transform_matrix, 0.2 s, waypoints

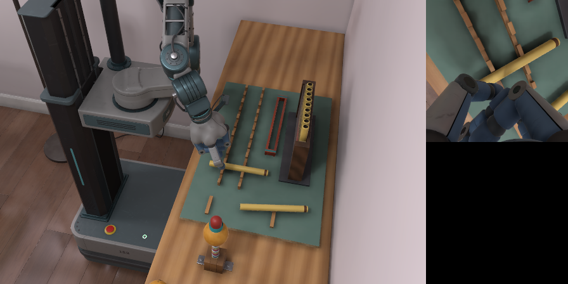R 397 -225 916, 30 5 -95, 32 -95 5, 18, tips 0 0 150, -23 0 94, 0 37 158, 17 0 122. Base. Camera 552 -1054 1877, -14 67 -73, 98 21 1
matrix: 0.900 0.318 0.298 0.397 0.317 -0.947 0.051 -0.225 0.298 0.049 -0.953 0.916; gripper: 0.018; thumb: 0.000 0.000 0.150; index: -0.023 0.000 0.094; middle: 0.000 0.037 0.158; ring: 0.017 0.000 0.122
base: 0.000 0.000 0.000

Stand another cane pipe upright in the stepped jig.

matrix: 0.949 0.079 0.307 0.383 0.079 -0.997 0.011 -0.221 0.307 0.014 -0.952 0.911; index: -0.023 0.000 0.098; ring: 0.024 0.000 0.109
